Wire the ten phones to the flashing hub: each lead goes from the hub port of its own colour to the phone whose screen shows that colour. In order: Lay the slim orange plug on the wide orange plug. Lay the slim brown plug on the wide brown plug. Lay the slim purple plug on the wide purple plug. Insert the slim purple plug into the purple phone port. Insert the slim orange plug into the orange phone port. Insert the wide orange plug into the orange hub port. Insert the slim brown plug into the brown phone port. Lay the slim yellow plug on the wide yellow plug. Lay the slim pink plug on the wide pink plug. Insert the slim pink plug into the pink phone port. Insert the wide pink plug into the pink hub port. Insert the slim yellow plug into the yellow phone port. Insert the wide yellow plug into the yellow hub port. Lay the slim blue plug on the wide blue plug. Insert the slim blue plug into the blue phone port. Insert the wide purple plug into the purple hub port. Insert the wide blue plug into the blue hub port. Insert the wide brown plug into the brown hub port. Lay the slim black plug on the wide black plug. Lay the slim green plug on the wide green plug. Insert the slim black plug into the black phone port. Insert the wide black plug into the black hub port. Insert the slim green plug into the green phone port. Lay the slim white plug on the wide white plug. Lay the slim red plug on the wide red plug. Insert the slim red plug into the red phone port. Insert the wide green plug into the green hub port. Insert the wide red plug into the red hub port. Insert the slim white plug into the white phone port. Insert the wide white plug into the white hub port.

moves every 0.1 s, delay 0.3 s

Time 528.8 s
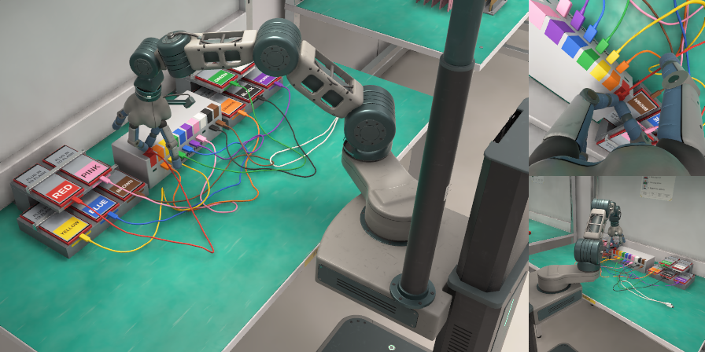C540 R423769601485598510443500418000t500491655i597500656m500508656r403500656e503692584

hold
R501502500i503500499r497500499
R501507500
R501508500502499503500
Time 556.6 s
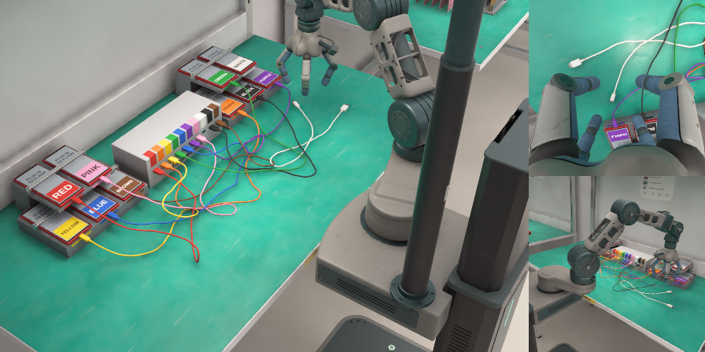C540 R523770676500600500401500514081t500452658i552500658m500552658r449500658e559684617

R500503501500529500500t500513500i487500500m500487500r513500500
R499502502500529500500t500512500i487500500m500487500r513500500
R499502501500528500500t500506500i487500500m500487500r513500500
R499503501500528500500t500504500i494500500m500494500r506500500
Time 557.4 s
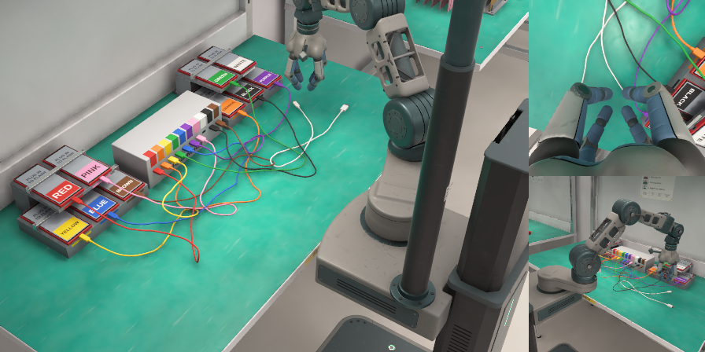C540 R523772677500600500445500583028t500477658i525500658m500524658r476500658e558684618

R499503501500528500500t500498501m500502501r498500501
R499502501500528500500
R499502501500529500500
R500503502500529500500
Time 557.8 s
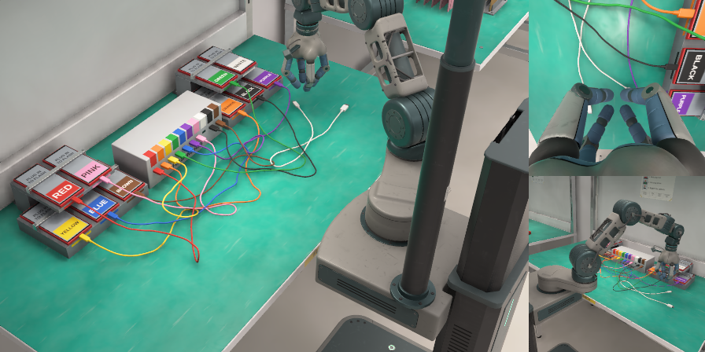C540 R523773678500600500484500599023t500479657i521500657m500521657r479500657e557685619

R499503501500528500500
R499502501500528500500
R500502501501528500500
R500502501500529500500e500502501
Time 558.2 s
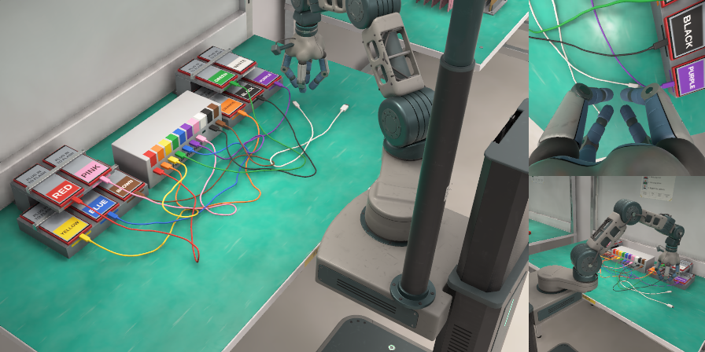C540 R522775679500600500526500597024t500478658i521500657m500522657r478500657e555685619

R500502501500529500500
R500503502500528500500
R499503501500528500500
R499503501500529500500
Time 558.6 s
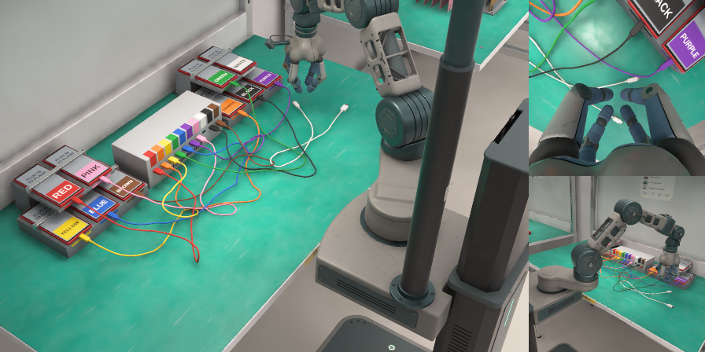C540 R522775679500600500564500577024t500478658i521500657m500522657r478500657e555685620

R499502501500529500500
R499502501500528500500
R499502501500528500500
R499502501500528500500
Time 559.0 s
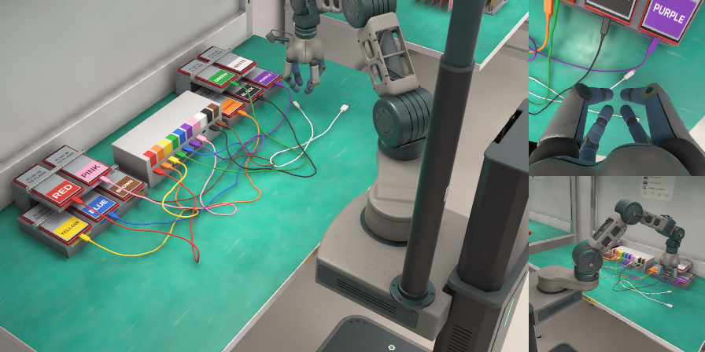C540 R522777679500600500587500549024t500478658i521500657m500522657r478500657e553685620

R499503501500528500500e499502502
R499505501500528500500
R500508502500526500500
R499512501500521500500
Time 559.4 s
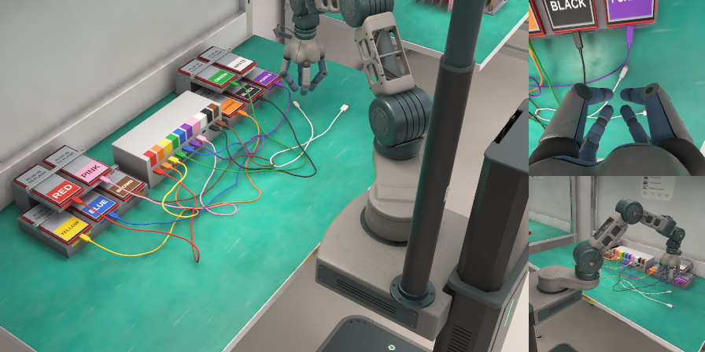C540 R521778680500600500600500504024t500478658i521500657m500522657r478500657e552685621

R500512500500513499500
R500509500501506500500
R500505500
R500502500500500500500
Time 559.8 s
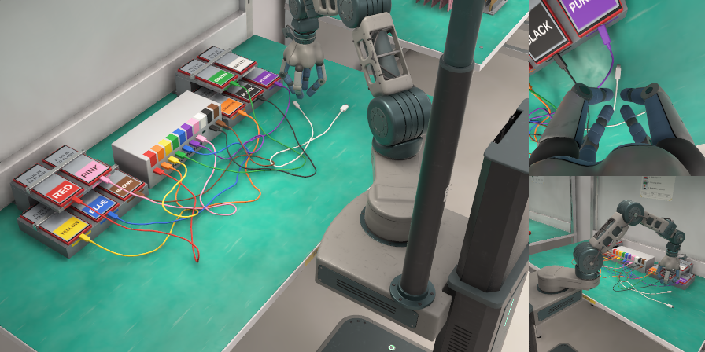C540 R521782681500600499595500470024t500478658i521500657m500522657r478500657e551686622

hold
hold
hold
R500504509500501500500
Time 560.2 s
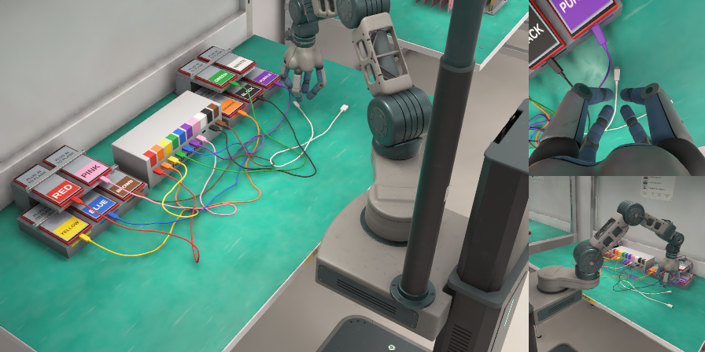C540 R521784681500600500594500467024t500478658i521500657m500522657r478500657e550686623

R498508519500502500500
R497513522500502500500
R497516518
R496517510501501500500
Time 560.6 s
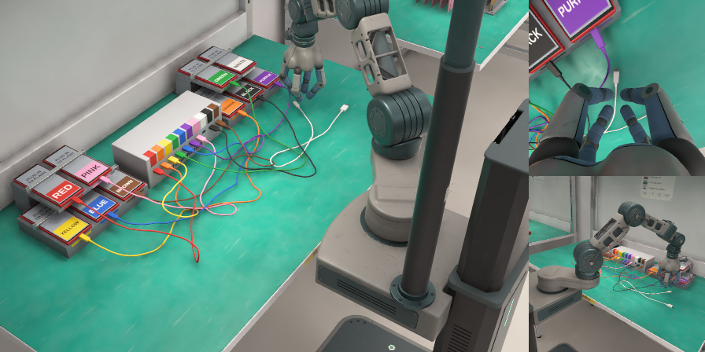C540 R521785683500600500594500466024t500478658i521500657m500522657r478500657e550687624

R495516503
R494513498
R494510497
R496507498
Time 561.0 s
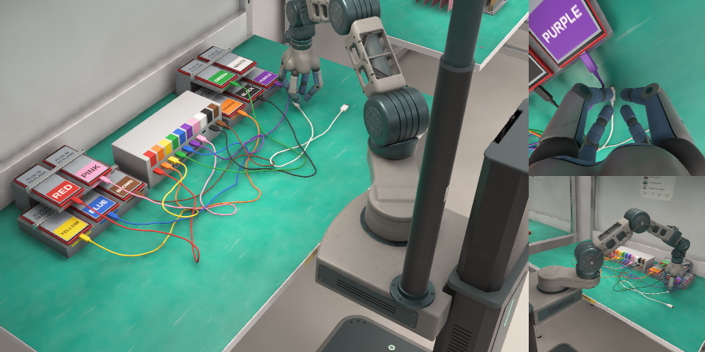C540 R519792689500600500593500464024t500479658i521500657m500522657r478500657e547695630

R498505499
hold
hold
Rt500505500i495500500m500495500r505500500
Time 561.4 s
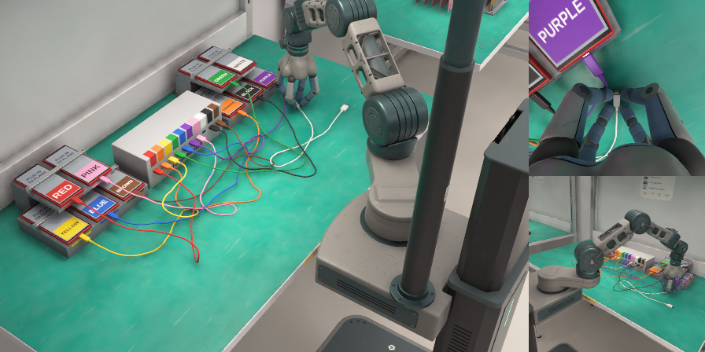C540 R517795689500600500593500464024t500479657i521500657m500522657r478500657e545696631

hold
Rt500505500i495500500m500495500r505500500
Rt500499500i500500499m500499500
Rt500505497i492500496m500492496r507500496
Rt500507497i490500496m500490496r509500496
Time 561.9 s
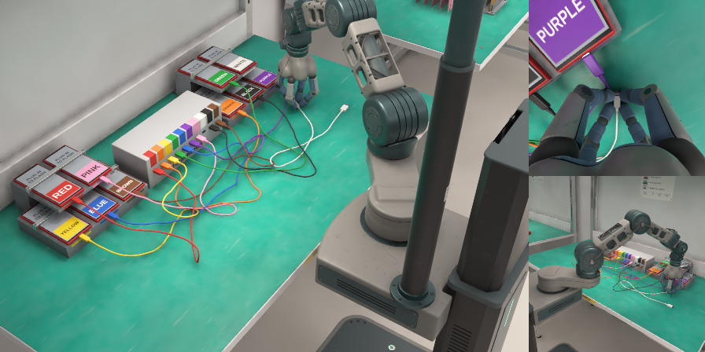C540 R517796689500600500593500464019t500481658i519500658m500520658r480500657e545696631

Rm500491496
Rm500493497
Rt500504499i494500497r507500497
Rt500505498i492500496m500491496r508500496
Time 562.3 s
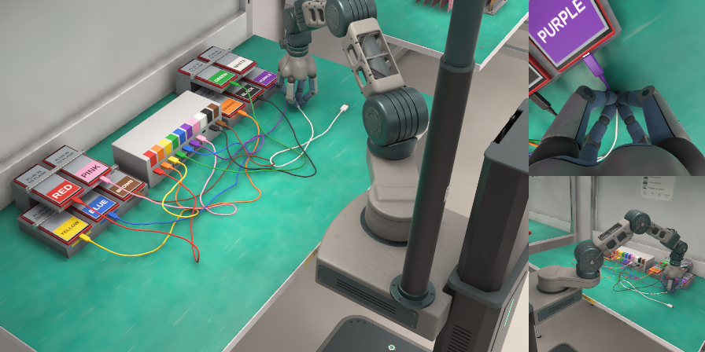C540 R517795689500600500593500464008t500487656i513500656m500514656r486500656e545696631

Ri491500495m500490495r510500495
R500501500t500506497i489500495m500488494r511500495
R502496500t500507496i488500494m500487493r512500494
R503490501t500508496i487500493m500486492r513500493
R504488501t500509495i486500492m500484491r514500492
R503491501i485500491m500483490r515500491
R501495501
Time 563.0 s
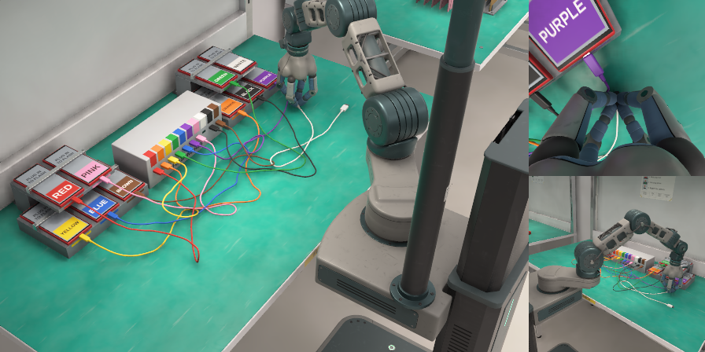C540 R517795689500600500593500464008t500488656i513500656m500515657r487500656e545696630

R500497501
R500499500
hold
hold
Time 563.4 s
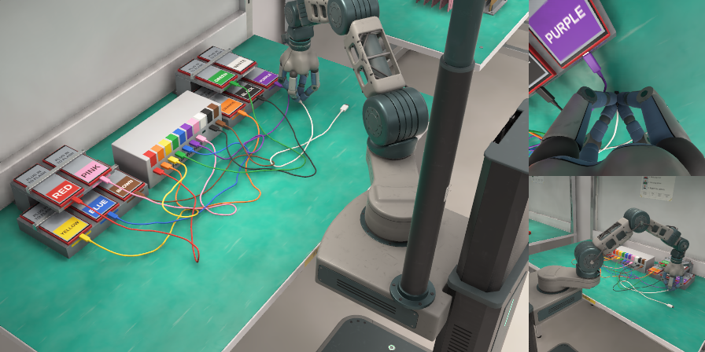C540 R519791689500600500593500464008t500488656i512500656m500515657r487500656e546694630

hold
R508500493500508500500
R517500486500518500500e513488492
R525499479500526500500e519483488
R529500475499531500500
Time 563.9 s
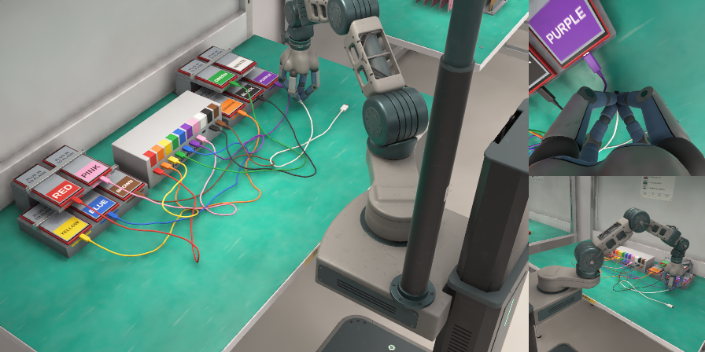C540 R519791689500600500593500464008t500488656i512500656m500515657r487500656e546694630

R531500473499534500500
R531500474500533500500
R526499480500527500500e510484486
R521499488499521500500e497487491
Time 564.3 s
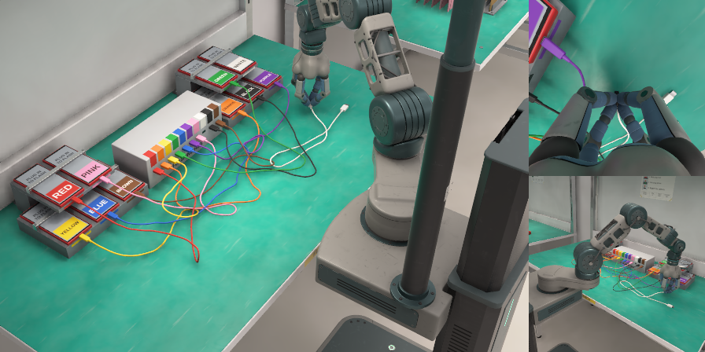C540 R527791683500600500579500439008t500488656i512500656m500515657r487500656e553687625

R517500492499517500500e487490492
R517499495500515499500e487494494
R517497506500510499500e497500501
R516496515e504505507
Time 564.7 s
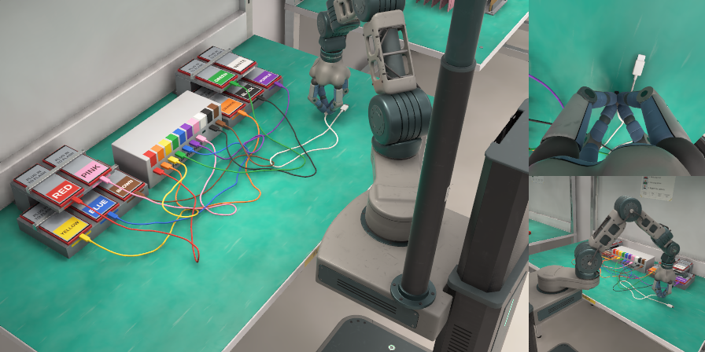C540 R540790673499600500542501409008t500488656i512500656m500515657r487500656e557680619

R511498514
R505499508
R502499504
hold
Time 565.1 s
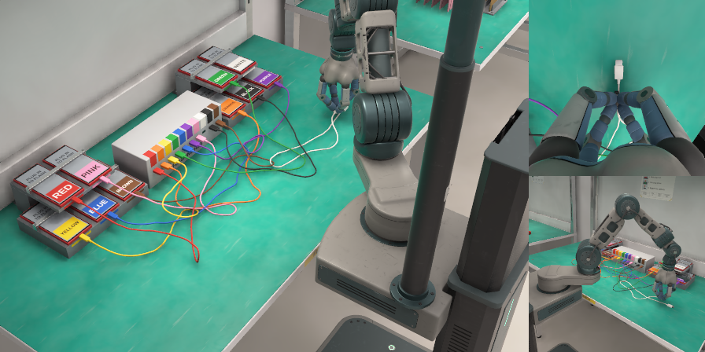C540 R547790675500600500528500404008t500488656i512500656m500515657r487500656e555680619

R500500501500501500500
hold
R500500500
hold
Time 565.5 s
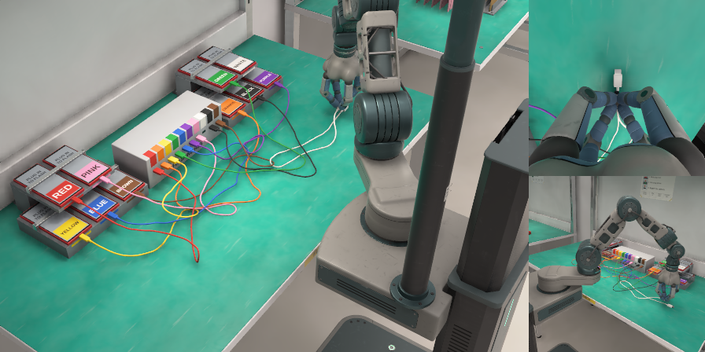C540 R548789677500600500529500404008t500488656i512500656m500515657r487500656e556681620

hold
R503503504
R506506508
R507507510500499500500
R506506508
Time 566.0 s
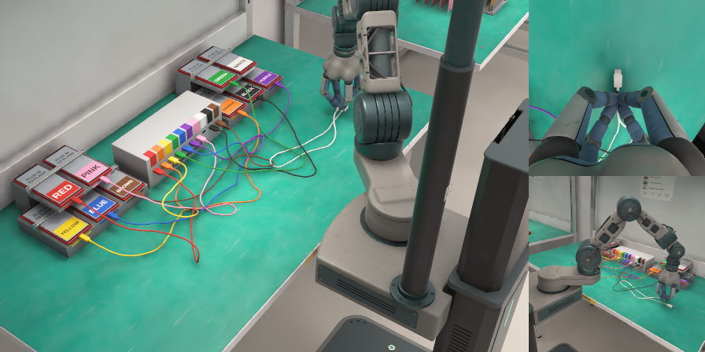C540 R548789678500600500528500404008t500488656i512500656m500515657r487500656e556681620

R504505506
R503504503
R501502502
hold
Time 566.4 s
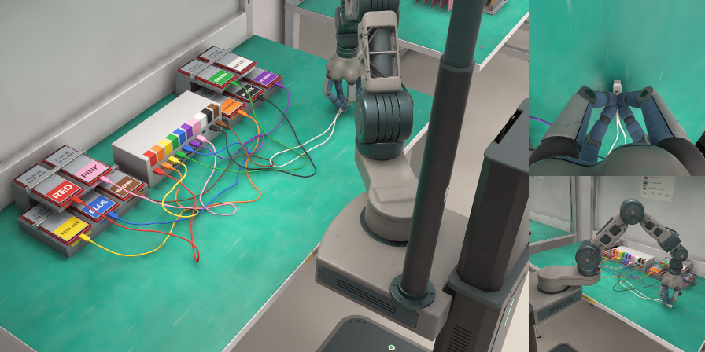C540 R551792681500600500529500404008t500488656i512500656m500515657r487500656e557683624

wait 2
Rt500508496i487500493m500485492r513500493
Rt500501499i496500497m500493496r505500497
Rt500494500i505500500m500503499r495500500
Rt500491501i509500501m500507500r491500501
Rt500491502i510500502m500508501r491500502
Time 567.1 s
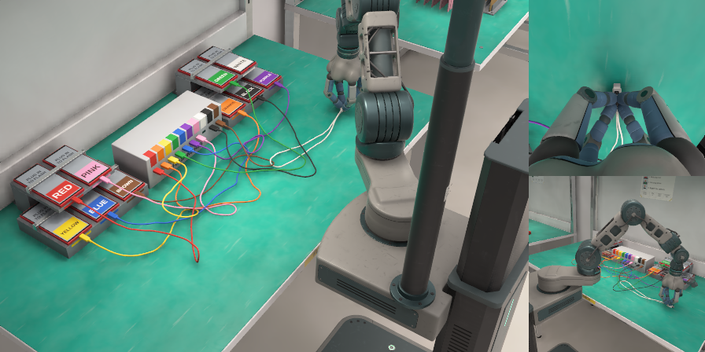C540 R551793682500600500529500404008t500488656i512500656m500515657r487500656e557684625

Ri506500502m500505502
R499494498t500488501i513500501m500512501r488500501
R497484495t500478500i523500500m500523500r477500500
R495478491t500469500i532500500m500532500r468500500
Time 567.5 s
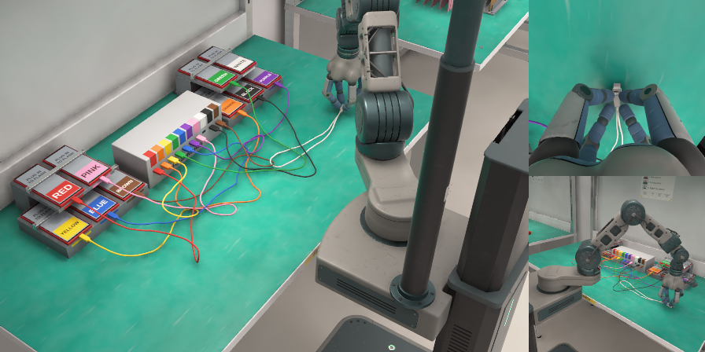C540 R551793682500600500529500404021t500480657i520500657m500520657r480500657e557684625

R493477487t500465500i537500500m500537500r463500500
R493482487t500463500i538500500m500538500r461500500
R495488491t500463499i539500499m500539499r461500499
R497494495t500474499i529500499m500529499r471500499
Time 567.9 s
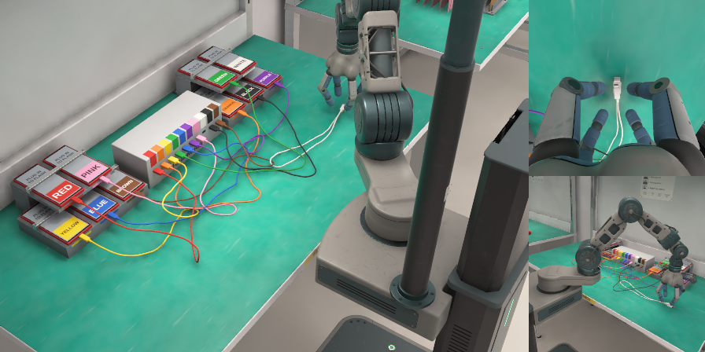C540 R550789681500600500529500404054t500462658i536500658m500536658r464500658e557681621

R499497498t500486499
hold
hold
hold
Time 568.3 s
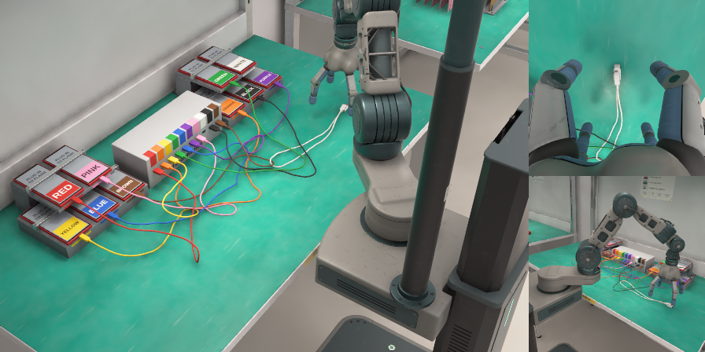C540 R548782676500600500529500404149t500415658i582500659m500582659r417500659e556678615

hold
Ri502500499r498500499
Ri510500495r490500495
Ri520500489r483500491
Ri520500488r475500484
Ri518500488r480500486
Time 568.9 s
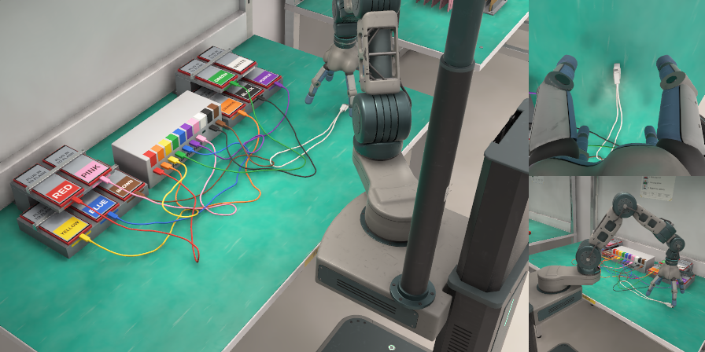C540 R548781676500600500529500404160t500406658i594500657m500593657r406500658e556677615

Ri513500490r486500489
Ri509500492
hold
Ri502500498
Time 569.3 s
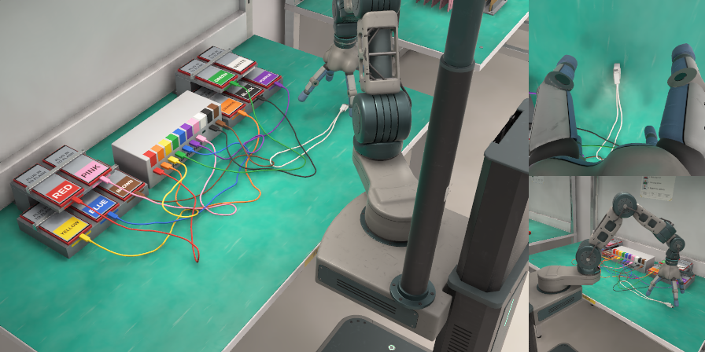C540 R548781676500600500529500404160t500406658i615500645m500593657r383500644e556677615

R500500500500498500500t500512500m500488500
R500499500500494500500
R500499501500489500500t500510499m500489499
R501498501500486501500t500510499m500490499
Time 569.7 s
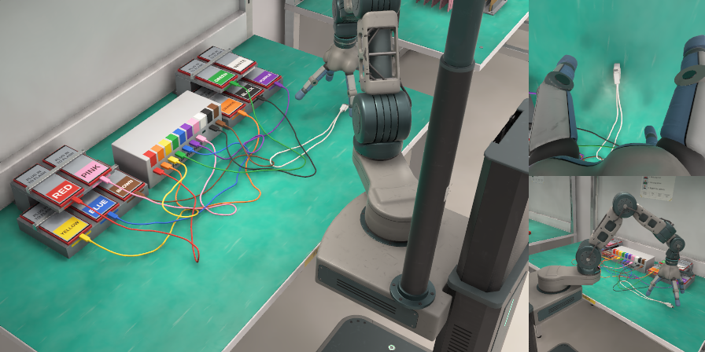C540 R548781676500600500529500404160t500406658i624500638m500593657r377500639e556677615

R501498502500483501500t500511500m500489500
R501498502500479501500t500512500m500488500
R501498502499476501500t500512500m500488500
R501497502499476500500t500512500m500488500
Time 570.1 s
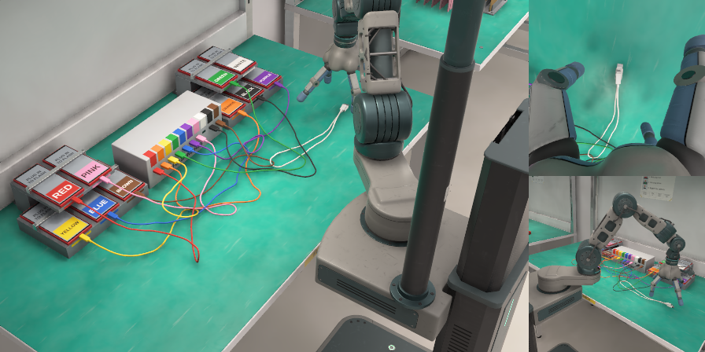C540 R548781676500600500542500409139t500421657i624500638m500579657r376500639e557677616

R502497503499476500500t500512500m500488500
R501498502499475501500t500512500m500488500
R502498502499475501500t500512500m500488500
R501498502500476501500t500512500m500488500
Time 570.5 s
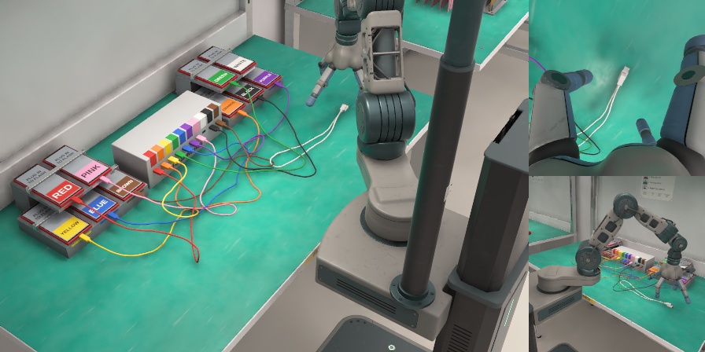C540 R549780677499600499570500428109t500437657i624500638m500565657r376500639e558678616

R501498503500476500500t500512500m500488500e507502503
R501498503499475500500t500512500m500488500
R502498502499475500500t500512500m500488500
R501498502499476500500t500512500m500488500
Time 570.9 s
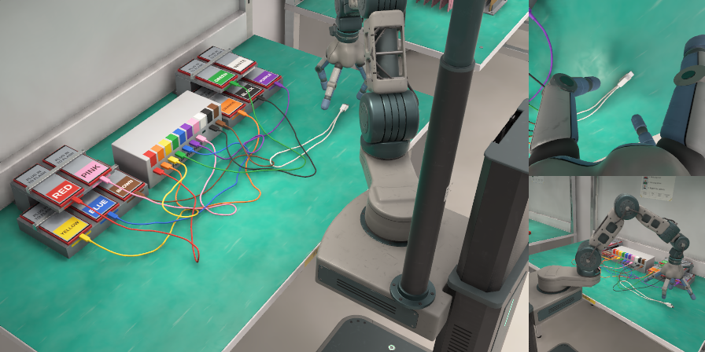C540 R549779678499600497591500458079t500452658i624500638m500551658r376500638e560678618

R501499502499476500500t500512500m500488500
R502500503499475500500t500511500m500488500
R501500503499475500500t500505500m500489500
R501499502499476500500t500503500m500494500
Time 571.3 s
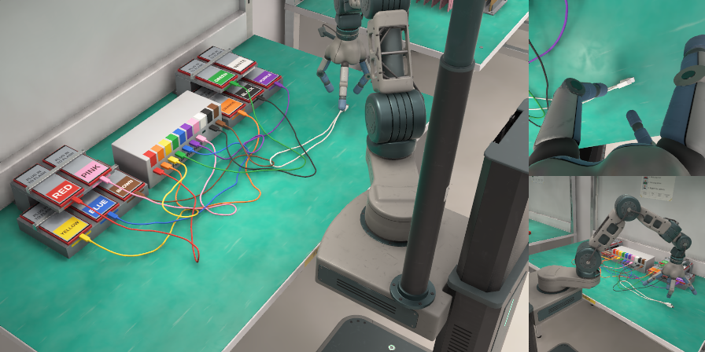C540 R550778679500600496600500494049t500468658i624500638m500536658r376500638e561680619

R501500502499476500500t500502499m500498499
R501500502499475500500t500506498i498500502m500493497r502500502
R500500502499475500500t500501500i501500500m500498500r499500499
R501500503500475499500t500499501r499500499
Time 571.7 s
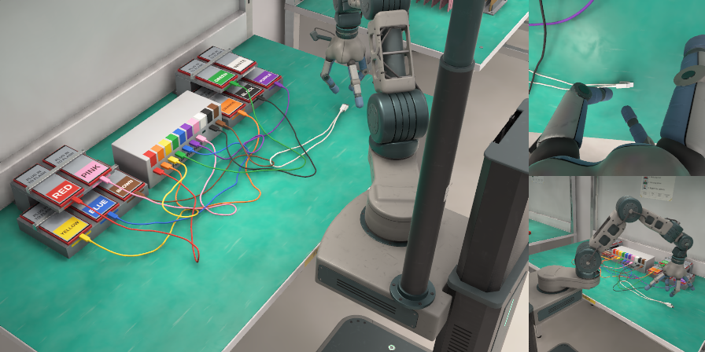C540 R550778680502600494595500530027t500477658i624500638m500524658r376500638e562681620

R502500503500475499500i501500499
R501500502499475499500
R501500502499476499500
R501500502500476499500
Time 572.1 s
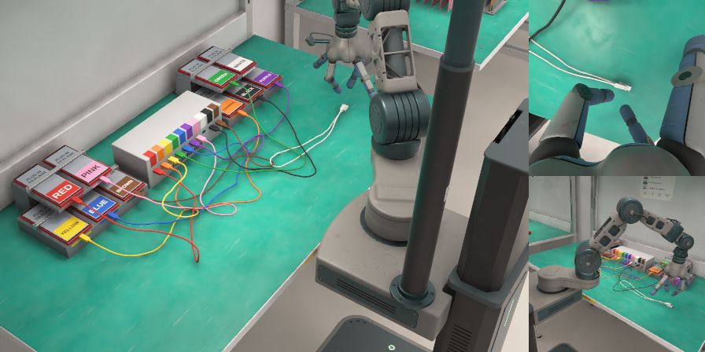C540 R551778681504600495578500563022t500480657i624500638m500521657r376500638e562682621

R501500502500475499500
R501500502499475499500
R501500502499475499500
R501500502500475499500
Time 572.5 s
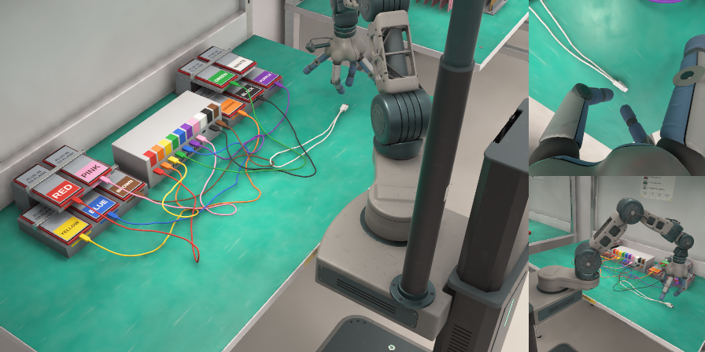C540 R551778682507600496550500587023t500479658i624500638m500521658r376500638e561682621

R501499502500476499500
R501499502500476499500
R501500502500475499500
R501500502500475499500e506500497
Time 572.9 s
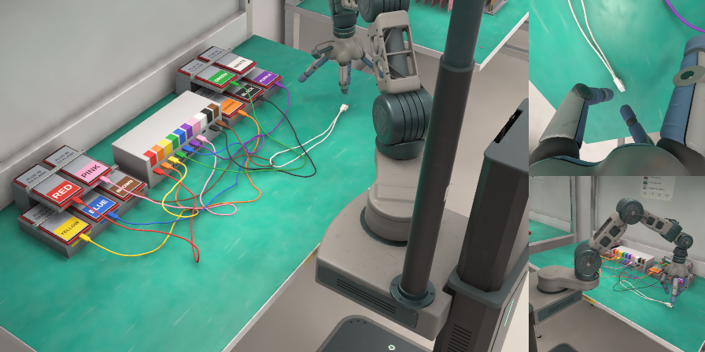C540 R552778683510600498519500598023t500479658i624500638m500521658r376500638e561682621

R501500502500475500500
R502500502500476500500
R501500502501476499500
R501500502501475499500
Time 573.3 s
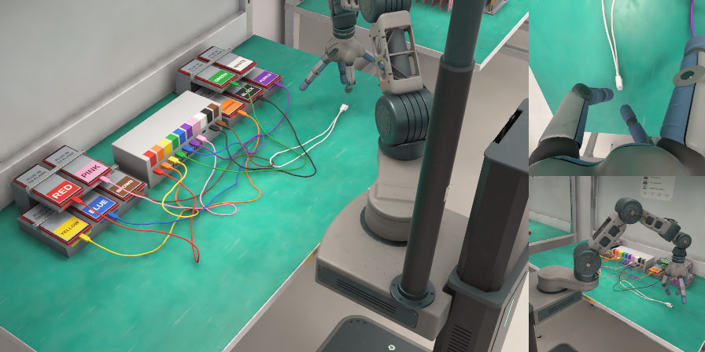C540 R552778684511599502478500597023t500479658i624500638m500521658r376500638e562682620

R501500501500475499500
R501500502501475499500
R501500502501476500500
R502499502501478500500
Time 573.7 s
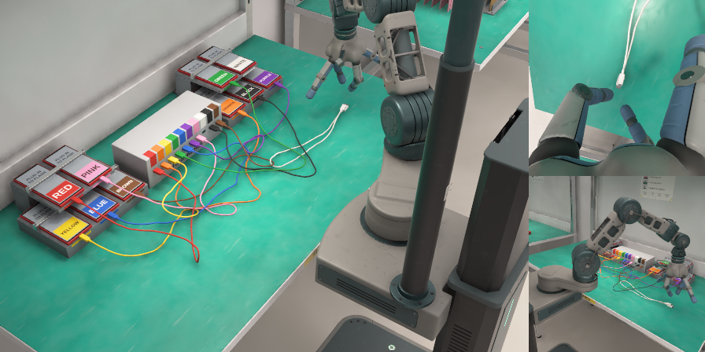C540 R553778685510599507444500583023t500479658i624500638m500521658r376500638e564681619

R502500502500483500500
R500500501500489500500
R500500500500494500500
hold
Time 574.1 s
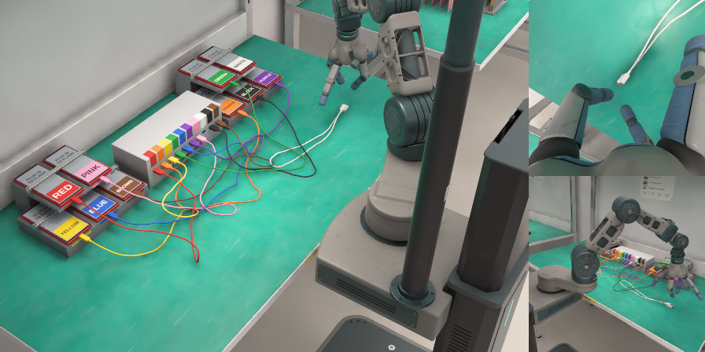C540 R553778686508599511421500561023t500479658i624500638m500521658r376500638e567681617

R500500500500499500500
hold
hold
hold
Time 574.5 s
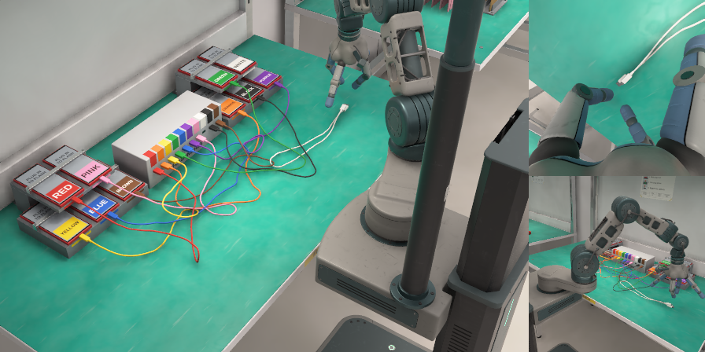C540 R554778686506599512412500548023t500479658i624500638m500521658r376500638e568680617

R496508492500498500500
R492518484500495499500
R492528482501494499500
R494534486501495500500
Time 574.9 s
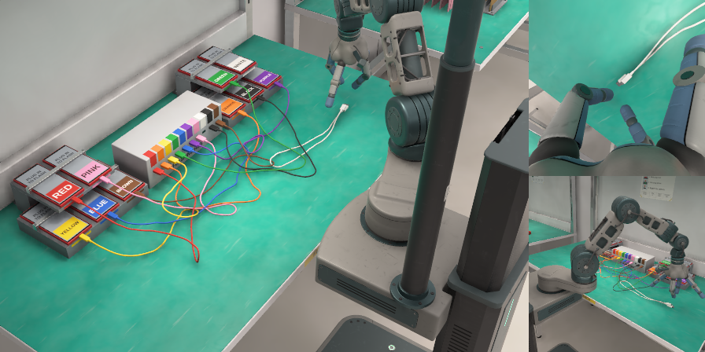C540 R554778687506599512412500548023t500479658i624500638m500521658r376500638e568681617

R497529492
R498520498
R499512499
R500506500
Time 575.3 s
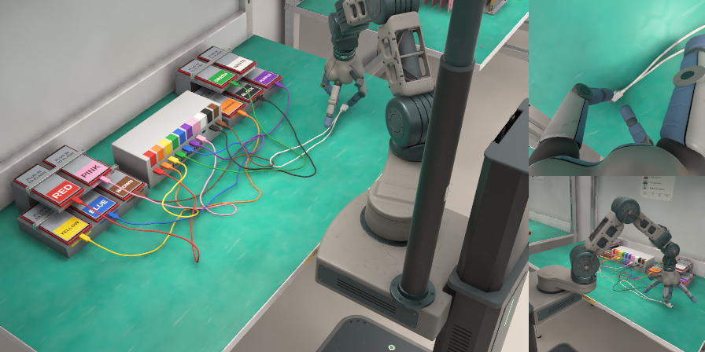C540 R551791680506599513409500541023t500479658i624500638m500521658r376500638e566681617

R501502500
hold
R500500500t500505500m500495500
hold
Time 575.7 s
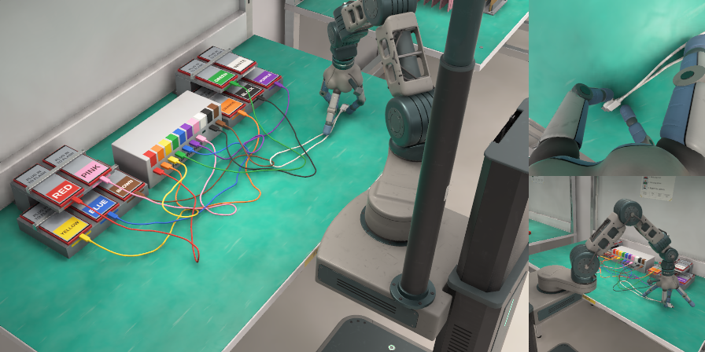C540 R550795679506599513409500541023t500479658i624500638m500521658r376500638e564683620

Rt500506500m500495500
Rt500506500m500495500
Rt500506500m500495500
Rm500497500
Rt500511494i497500503m500484491r503500503
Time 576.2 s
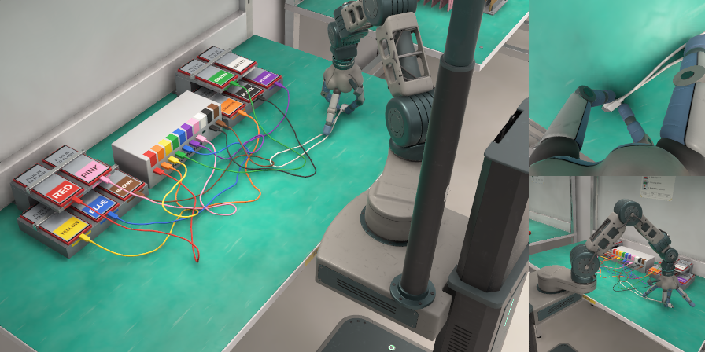C540 R550795680506599513409500541014t500484658i624500638m500517658r376500638e565683620

Rt500520486i493500506m500469478r507500506
Rt500527479m500459466
Rt500528480i493500505m500459467r507500505
Ri493500505r507500505
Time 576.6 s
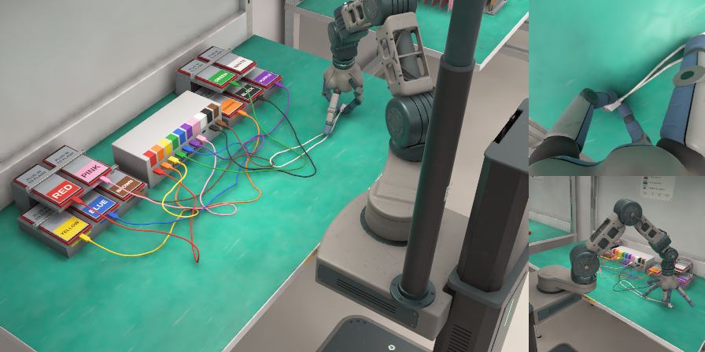C540 R550795679506599513409500541008t500488658i624500638m500515658r376500638e565683620

Rt500527482i493500505r507500505
Ri493500505r507500505
R500499500i493500505r507500505
R499490501500498500500i493500505r507500504
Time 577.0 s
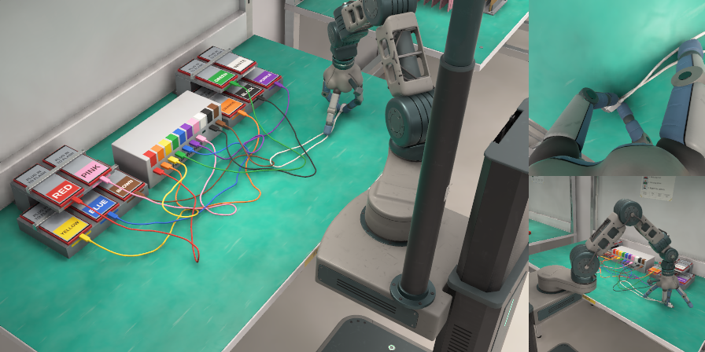C540 R550795679506599513409500541005t500490656i618500643m500513657r385500645e565683620

R494480502500494500500i493500505r507500504
R480476504501483500500t500527481i493500505r507500504
R466476506501471499500i493500504r507500504
R457480508501463499500i493500504
